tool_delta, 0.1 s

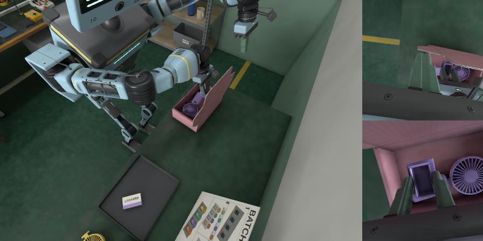R 141 697 590, 25 95 -19, -60 0 -80, 30. L 278 487 644, 19 97 -16, -62 0 -79, 0. Base. Camera 1596, 2 86 51, 100 -2 0

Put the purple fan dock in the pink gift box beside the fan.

R506499529500500500482 L500500500 B500500500
